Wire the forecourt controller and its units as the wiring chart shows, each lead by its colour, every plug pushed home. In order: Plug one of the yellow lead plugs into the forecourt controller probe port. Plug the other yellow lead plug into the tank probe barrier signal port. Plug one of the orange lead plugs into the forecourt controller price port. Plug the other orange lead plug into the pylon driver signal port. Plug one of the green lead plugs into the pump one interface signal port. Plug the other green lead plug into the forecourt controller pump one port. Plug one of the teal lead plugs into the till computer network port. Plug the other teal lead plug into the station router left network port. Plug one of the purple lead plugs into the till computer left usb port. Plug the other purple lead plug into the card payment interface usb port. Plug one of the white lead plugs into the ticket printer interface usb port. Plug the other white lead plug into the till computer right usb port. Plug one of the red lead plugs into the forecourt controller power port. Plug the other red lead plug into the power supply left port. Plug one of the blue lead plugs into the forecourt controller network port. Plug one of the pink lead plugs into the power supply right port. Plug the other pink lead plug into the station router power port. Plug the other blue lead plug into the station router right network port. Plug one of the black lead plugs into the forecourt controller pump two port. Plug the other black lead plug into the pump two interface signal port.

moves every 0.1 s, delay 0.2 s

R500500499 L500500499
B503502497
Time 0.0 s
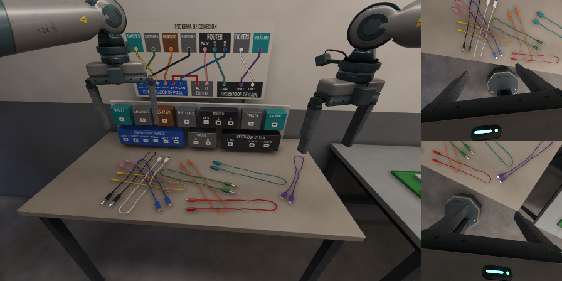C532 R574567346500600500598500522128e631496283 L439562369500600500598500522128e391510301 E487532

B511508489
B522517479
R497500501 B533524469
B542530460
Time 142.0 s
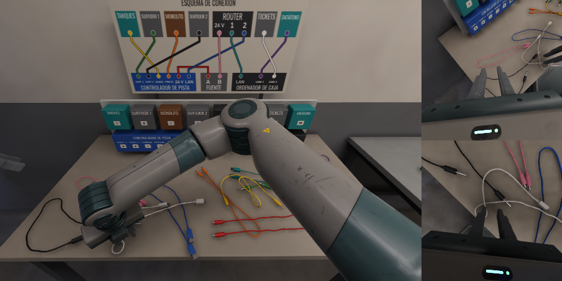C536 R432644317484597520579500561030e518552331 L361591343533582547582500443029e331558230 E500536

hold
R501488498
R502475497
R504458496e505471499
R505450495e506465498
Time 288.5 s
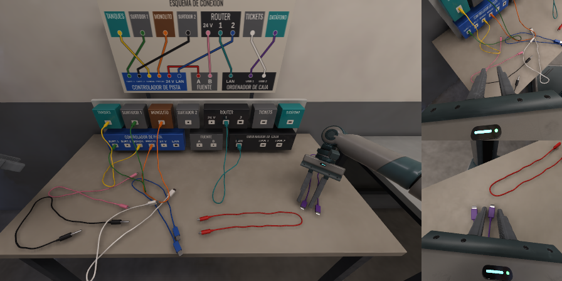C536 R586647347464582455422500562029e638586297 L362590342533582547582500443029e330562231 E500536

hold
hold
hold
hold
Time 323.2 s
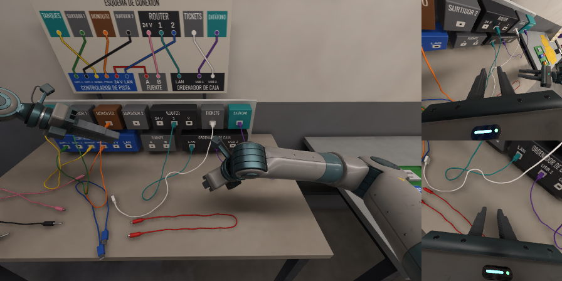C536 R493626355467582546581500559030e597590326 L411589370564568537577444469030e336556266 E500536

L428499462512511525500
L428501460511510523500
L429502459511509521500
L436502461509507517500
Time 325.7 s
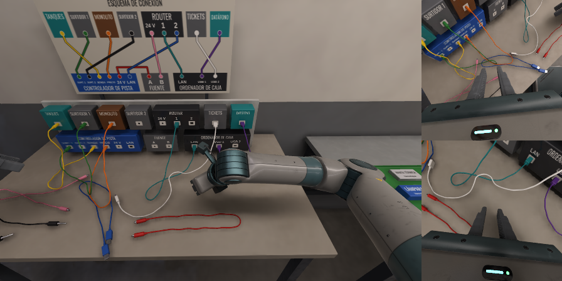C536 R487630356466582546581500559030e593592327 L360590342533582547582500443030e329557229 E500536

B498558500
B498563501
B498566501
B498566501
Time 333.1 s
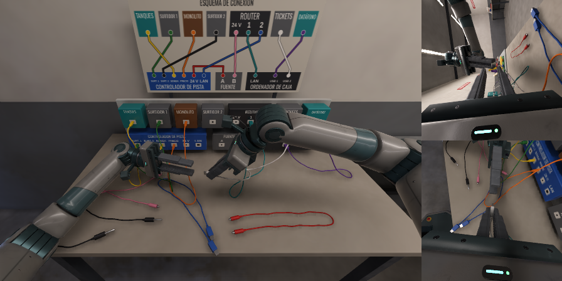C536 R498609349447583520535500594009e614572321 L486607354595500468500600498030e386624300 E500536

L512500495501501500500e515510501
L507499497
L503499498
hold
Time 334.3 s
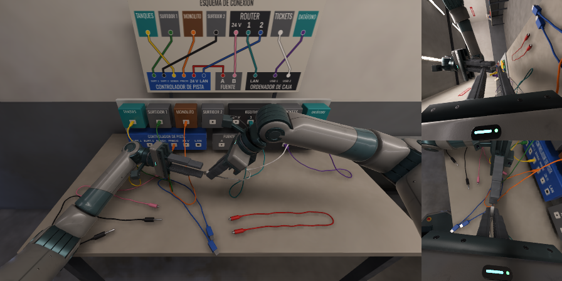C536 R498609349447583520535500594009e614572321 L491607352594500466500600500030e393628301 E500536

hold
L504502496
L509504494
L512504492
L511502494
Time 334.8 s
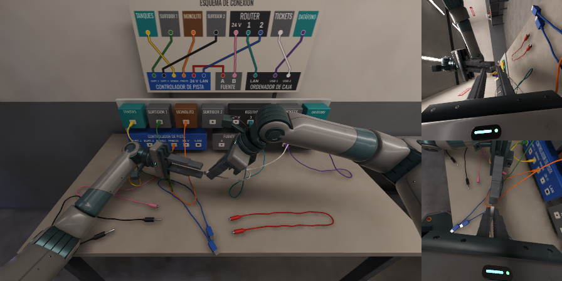C536 R498609349447583520535500594009e614572321 L492608351594500465500600500030e393629300 E500536

L508500496
L505500497
hold
hold
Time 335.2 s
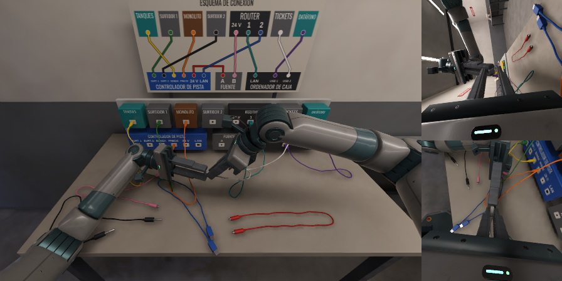C536 R498609349447583520535500594009e614572321 L495608350594500465500600500030e395630300 E500536

hold
L500499499500500500470
hold
hold
hold
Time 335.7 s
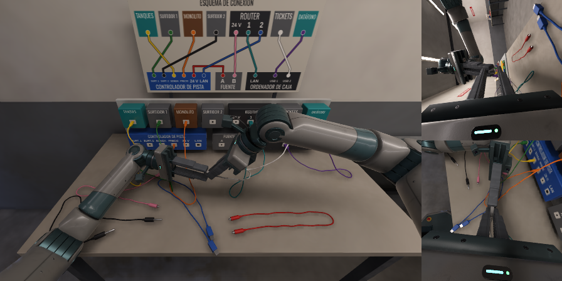C536 R498608349447583520535500594009e614572321 L495608350594500466500600500016e395630300 E500536

hold
hold
R500501499500500500525
hold
hold
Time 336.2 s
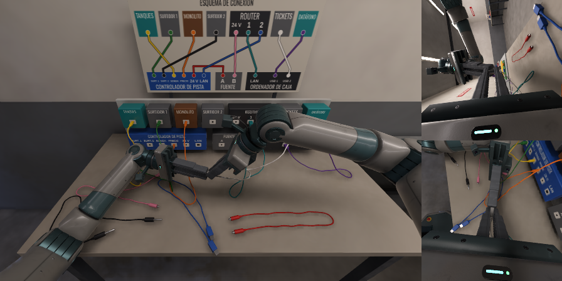C536 R498608349447583520535500594009e614572321 L495608350594500466500600500016e395630300 E500536

hold
R500498499 L500500499496500501500
R500497499501500501500 L500500499488500504500
R500496499 L500500500477500508500e492491504
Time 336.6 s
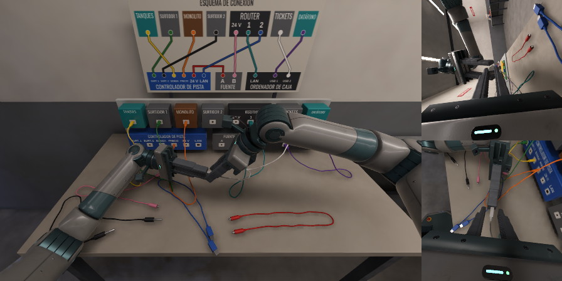C536 R498609349447583519535500594034e614572321 L495608350594500466500600500016e395630300 E500536

L500500500467500512500
L500499500458500515500
L500499499453500517500
L500498500451500518500e485482507
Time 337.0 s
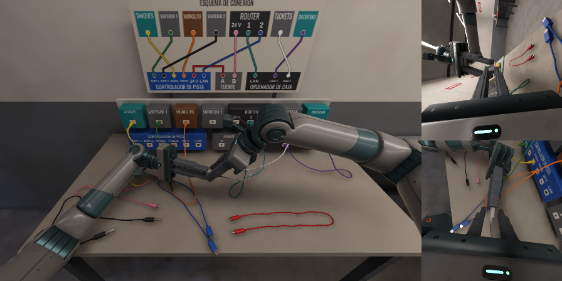C536 R498608349447582520535500594034e615572321 L496608350594500465488593466016e391627301 E500536

L500499499450501518500
L500499500451501518500
L500499500452500518500e487481507
L500499500457500516500
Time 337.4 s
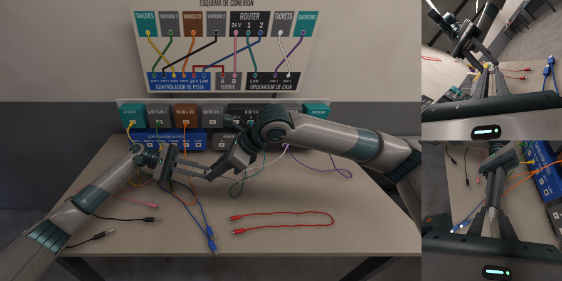C536 R498608349447582520535500594034e615572321 L496608350594499465471556422016e387621303 E500536

L500500499463500514500
L500499499472500510500
L500499499481500507500
L500500499489500504500
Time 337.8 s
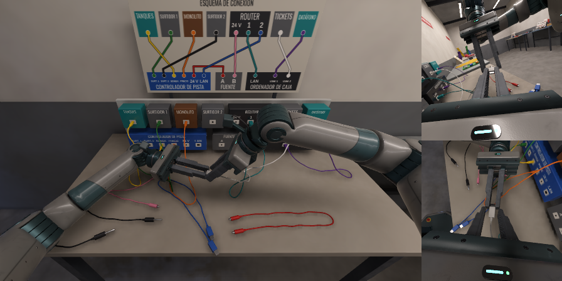C536 R498608349447582520535500594034e615572321 L496607350594500465466511407016e384617305 E500536

hold
hold
hold
L500499499500500500500
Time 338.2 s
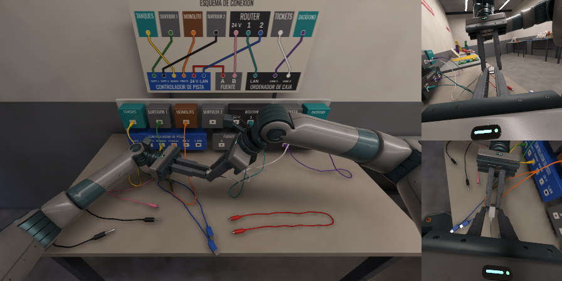C536 R498608349447582520535500594034e615572321 L496607350594500465465500406016e383616305 E500536

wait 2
L500500499
hold
R501499499
R502498499500500501466
hold
R501499499
hold
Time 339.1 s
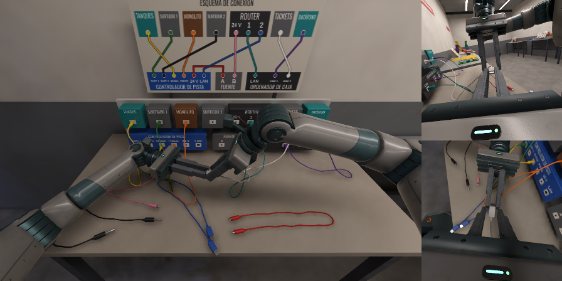C536 R498608349446582520535500594016e615572321 L495607350594500465465500406016e383616305 E500536

hold
hold
L500500499500500500513
hold
hold
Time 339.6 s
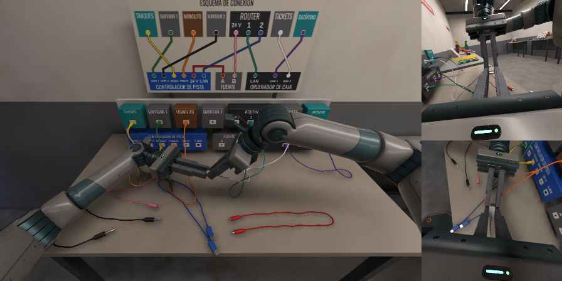C536 R498607349446582520535500594016e615572321 L496607350594500465465500406021e383616305 E500536

hold
L497500500e498496501
L493500502
L485500505
L477500507
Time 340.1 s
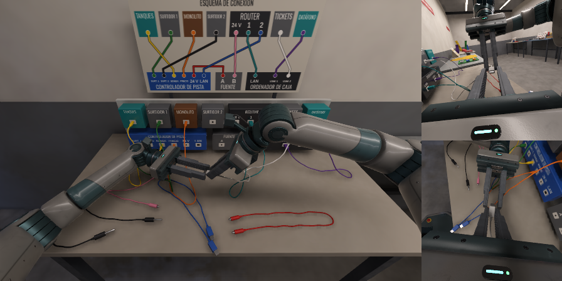C536 R498607349446582520535500594016e616572320 L495607350594500465465500406029e382615305 E500536

L470500509
L466499509
L459499508501497502500e479489491
L449498505502493505500e464483481
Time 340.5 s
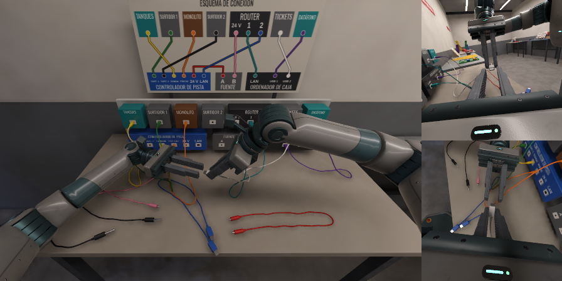C536 R498608349446582520535500594016e616572320 L487608353594500465465500406029e380614304 E500536

L438496501503488508500e448476467
L431493495503485511500e439470455
L429492491503482513500e435463445
L429491488502479515500
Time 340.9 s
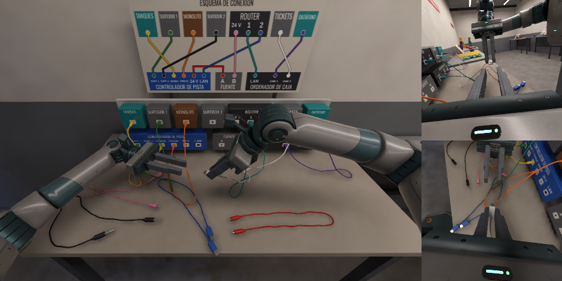C536 R498607349446582520535500594016e616572320 L470607355596506474474500403029e365607294 E500536

L430491487501478517500
L431490486500477518500
L432489486499476518500
L432489486497475518500
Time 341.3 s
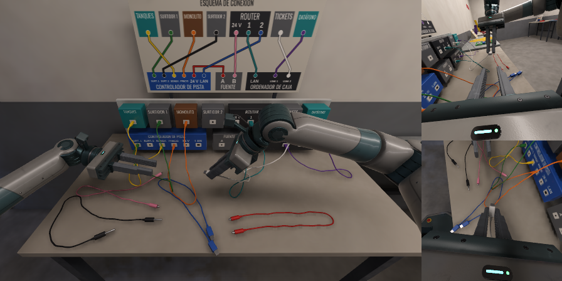C536 R498607349446582520535500594016e616572320 L446604352597524498498500400029e344591273 E500536

L432489486496474519500
L431489487495474519500
L431488487493474519500
L430488488492474518500
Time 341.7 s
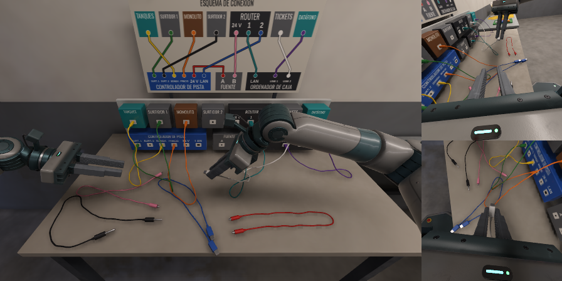C536 R498607349446582520535500594016e616572321 L426601348588542521524499403029e334574256 E500536

L429488488490474517500
L427488490490474516500e501460459
L426488490489475514500e503468467
L424487492489477513500e504474477
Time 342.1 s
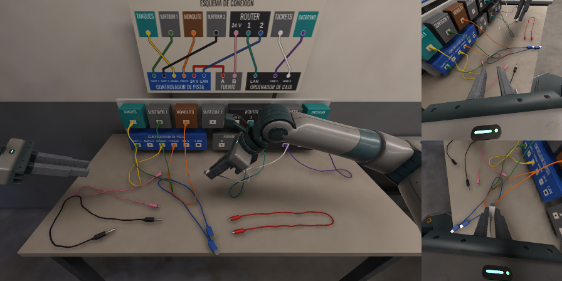C536 R498607349446582520535500594016e616572321 L402597345567561541552500415029e330553237 E500536

L427488494489480511500e503481484
L434489496490483509500e502488493
L447491499493487506500e501494499
L461493500495492504500
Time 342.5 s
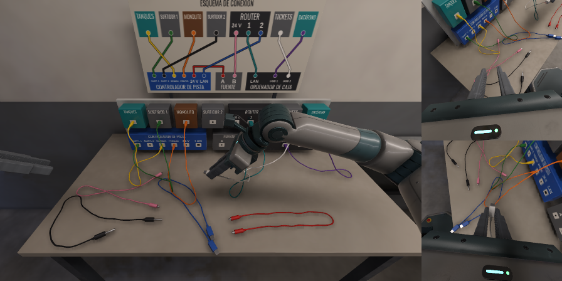C536 R498607350446582520535500594016e616572321 L374592342542577548575500434029e332542226 E500536

L475496501497495503500
hold
hold
L500500499
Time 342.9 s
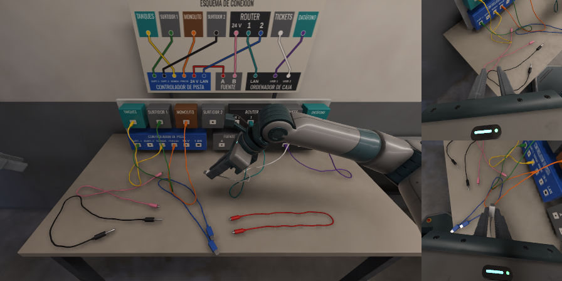C536 R498607349446582520535500594016e616572321 L361590343534581547581500442029e332542227 E500536

hold
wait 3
L501499499
hold
L502499499
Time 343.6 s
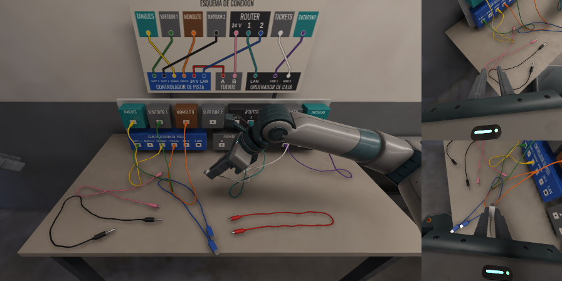C536 R498607349446582520535500594016e616572321 L360590343533582547582500442029e332542227 E500536

hold
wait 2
R506489498
R514478496500501500500
R529465497500504500500
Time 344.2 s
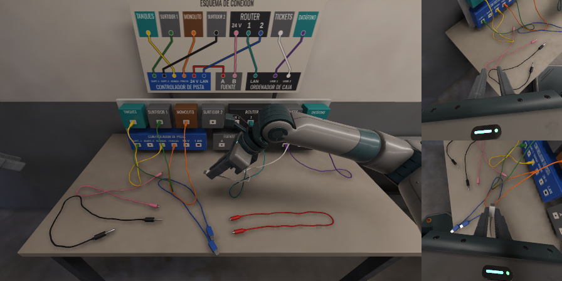C536 R498607349446582520535500594016e616572321 L361590343533582547582500442029e332542227 E500536

R544459498500508500500e532469479
R559460503500512499500e544472469
R570466508500515499500e548478461
R576477514500518500500e549486454
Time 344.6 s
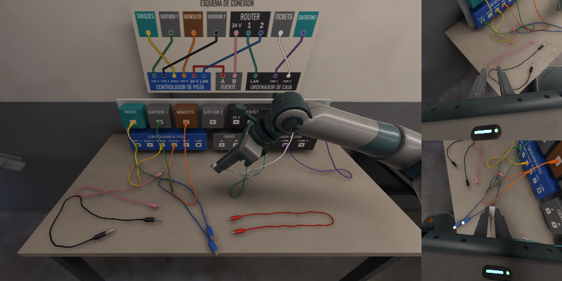C536 R508596349447582523540500591016e626564314 L361590343533582547582500442029e332542227 E500536

R579487519500520500500
R579496523500522500500
R579505526500523499500
R577511529500524499500 L500500499
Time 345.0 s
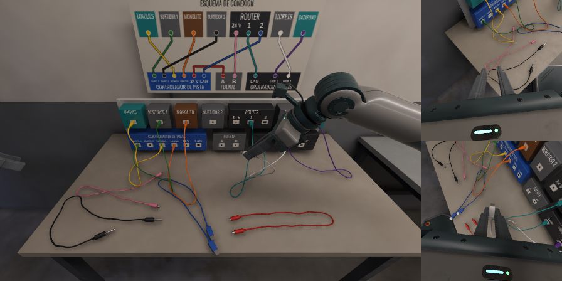C536 R533589354453582534558500581016e641561299 L361591343533582547582500442029e332542227 E500536

R575516531500525499500
R572521533500525500500
R570526534500525499500
R568531536500525499500
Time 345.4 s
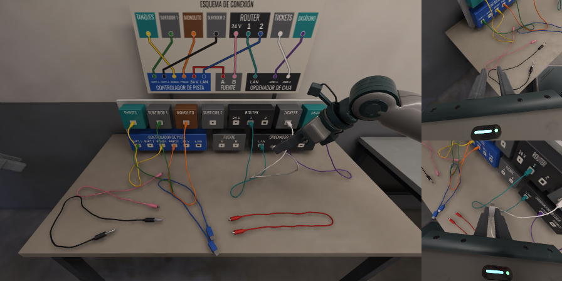C536 R556592362462582543576500565016e649562288 L361591343533582547582500442029e331542227 E500536

R566535538500525499500e508508485
R562538539500525500500
R559541541500524499500
R554544543501522499500
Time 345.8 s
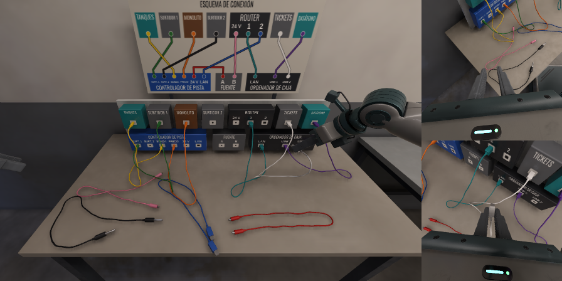C536 R582603376478582552593501538016e653565280 L361591343533582547582500442029e331542227 E500536

R551547546501520499500
R545549549501518499500
R540548551501516499500
R530543550501512499500
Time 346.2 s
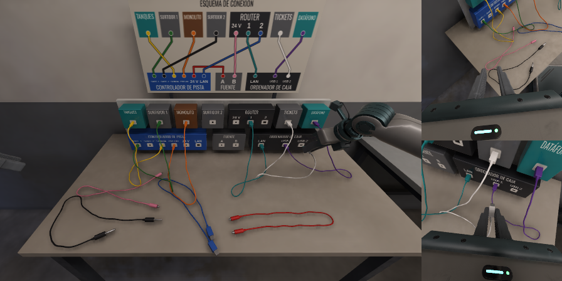C536 R598615389490583556599501516016e652569281 L361590343533582547582500442029e331542227 E500536

R521535547501508500500e478515530
R512523539e480509527
R505513530
R501505518
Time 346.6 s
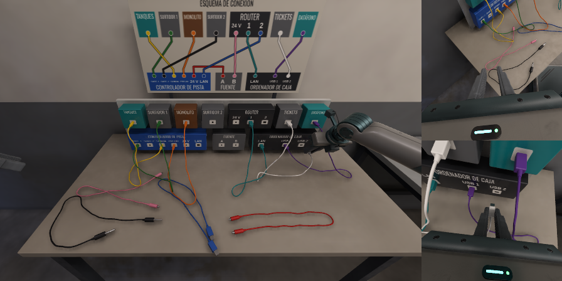C536 R610630405499583556600501501016e646576290 L361590343533582547582500442029e331542227 E500536

hold
hold
R499500500
hold
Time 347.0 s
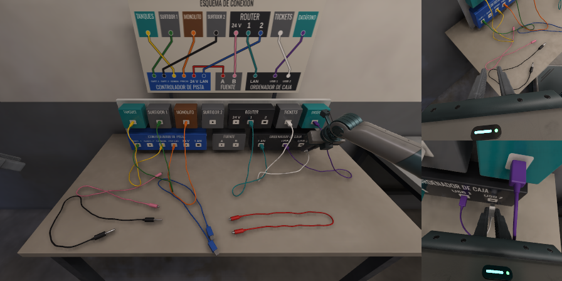C536 R612634413500582557600500499016e642577295 L361590343533582547582500442029e332541227 E500536

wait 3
R500499500
R500499501
R500499503
R500499505
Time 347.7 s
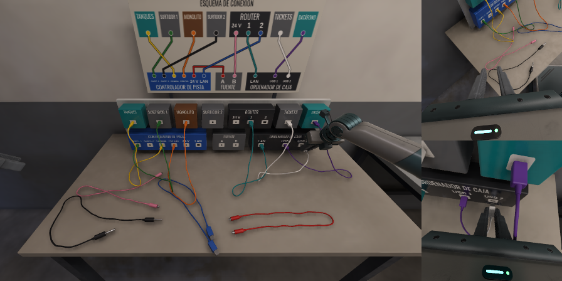C536 R611634413500582557600501499016e641577296 L361590343533582547582500442029e331541227 E500536

R500499506
R500499506
hold
R500499502
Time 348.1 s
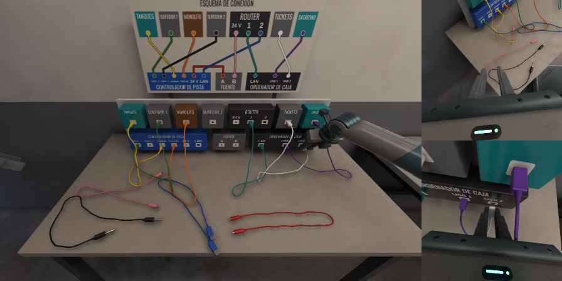C536 R611634415500582557600501500016e640577297 L361590343533582547582500442029e331541227 E500536

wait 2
R500499502
R500499504
R500499507
R500499509
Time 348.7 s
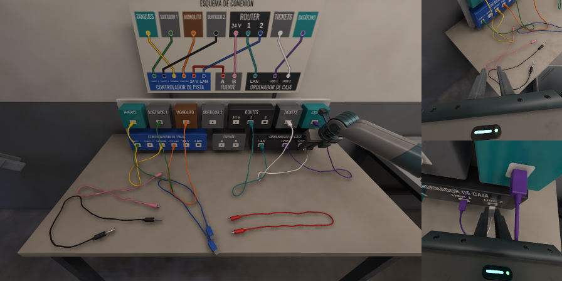C536 R611634416500583556600501499016e640577298 L361590343533582547582500442029e331542227 E500536

R500499510
R500499511501500499500
R500499510
R500499508
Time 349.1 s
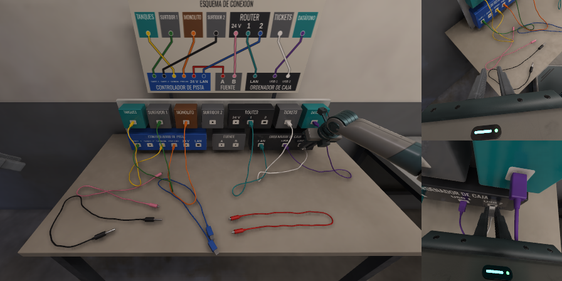C536 R611634418500583556600501500016e638577300 L361590343533582547582500442029e331542227 E500536

R500499508502500500500
hold
hold
R501500503501500500500
R501500499500500500514
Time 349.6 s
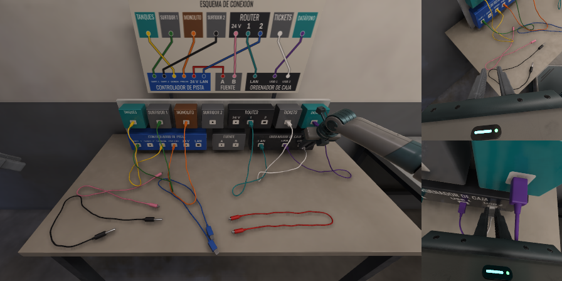C536 R611634418500584554600500499016e637577301 L361590343533582547582500442029e332542228 E500536

hold
R500500499
hold
R500497497
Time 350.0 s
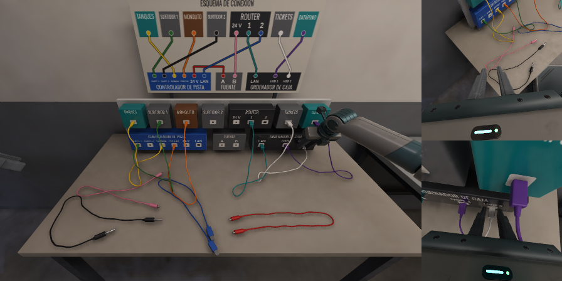C536 R611634418500584554600500499030e637577300 L361590343533582547582500442029e331542227 E500536

R500490492
R499479484500498500500
R496465470500494500500
R492456457500489500500
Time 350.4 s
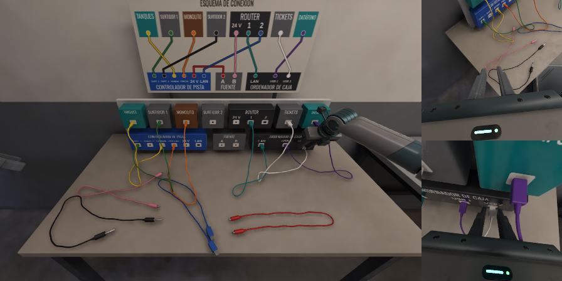C536 R611631416500584554600500499030e639576299 L361590343533582547582500442029e331541226 E500536

R483455445500483500500e531478461
R476460437500479500500
R467469433500475501500
R461477431500472501500
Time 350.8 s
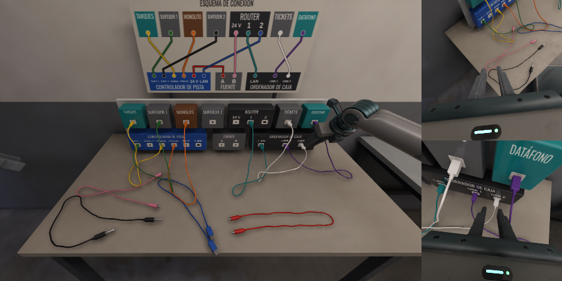C536 R606616400492583555599499515030e648569287 L361590343533582547582500442029e331541227 E500536

R455485432500470501500
R452491434500468501500
R449496436499467501500
R447499438499466501500 L500500499
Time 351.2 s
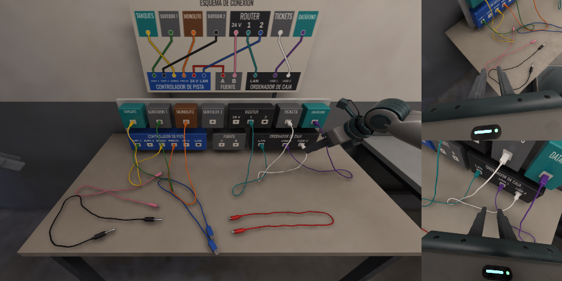C536 R594610381477583551591499542030e654566277 L361590343533582547582500442029e331542227 E500536

R445501440499466501500e504497491
R443503441500466501500
R442505443500465501500
R441508444500465501500
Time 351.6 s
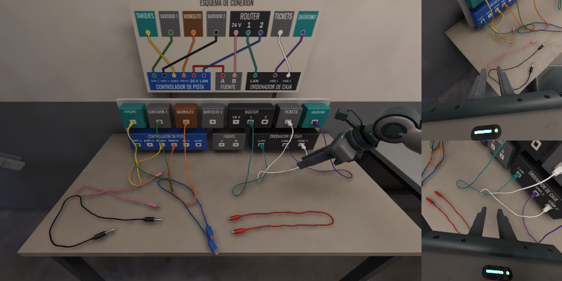C536 R574610359458583537565499576030e657565270 L361590343533582547582500442029e331542227 E500536

R439510446499466501500
R437511448499467501500
R436514450499469501500
R435517452500470502500e477516539
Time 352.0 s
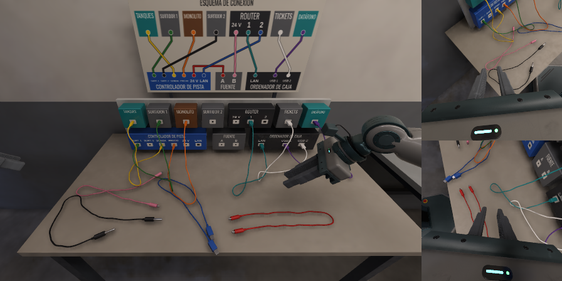C536 R557612343448583521536499593030e656567273 L361590343533582547582500442029e331542227 E500536

R434523456500472502500e470519545
R436528462500474501500
R446535472500479501500
R460539482500484501500
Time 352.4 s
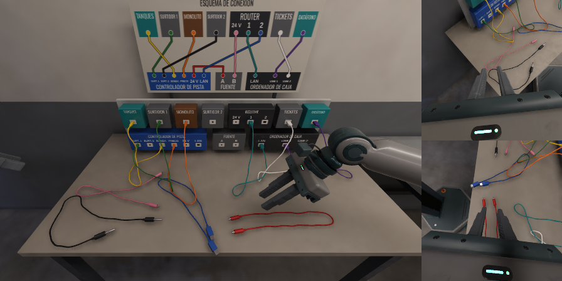C536 R532620327443582500499500600030e646575290 L361590343533582547582500442029e331542227 E500536

R476536491500489501500
R489529496500493500500
R496518499500496500500
hold
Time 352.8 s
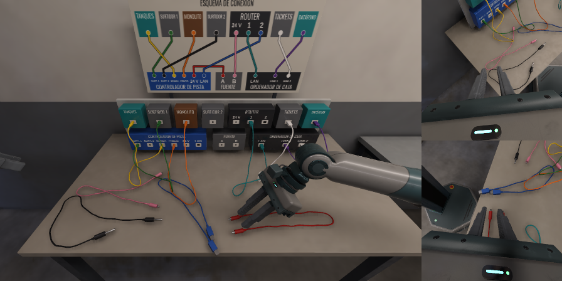C536 R522631322443582491484500599030e639582297 L361590343533582547582500442029e332542227 E500536

hold
hold
hold
R501513499500500500496
R501525499
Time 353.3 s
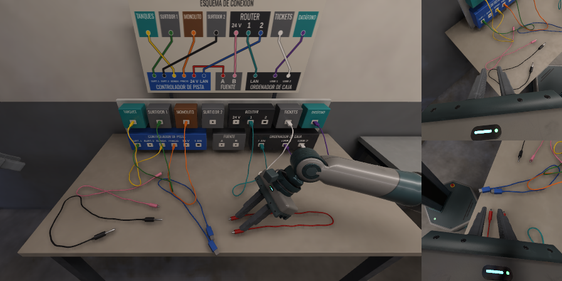C536 R521634322444582489481500598030e637584298 L361590343533582547582500442029e332542227 E500536

R501533499
R500531500
R501524500
R501518499
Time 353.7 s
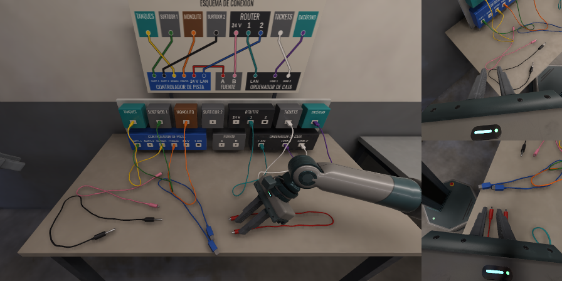C536 R521642322444582489481500598026e637588297 L361590343533582547582500442029e332542227 E500536

R501510499
hold
hold
hold
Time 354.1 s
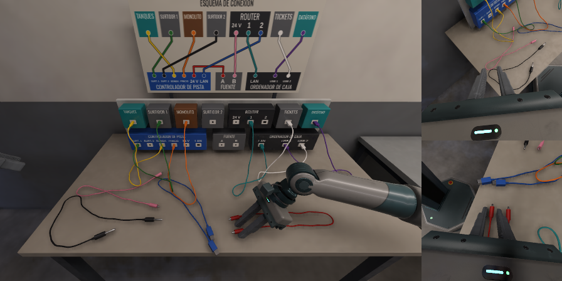C536 R521647323444582489481500598026e637591296 L361590343533582547582500442029e332542227 E500536

R500502499500500500474
hold
hold
hold
hold
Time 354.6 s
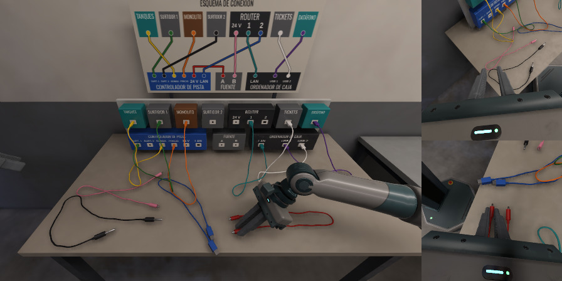C536 R521647323443582489481500598011e637591296 L361590343533582547582500442029e332542227 E500536

hold
R502490500
R503477503500502500500
R501458511500507500500e503476507
R497445520500513500500
R489442532500519500500
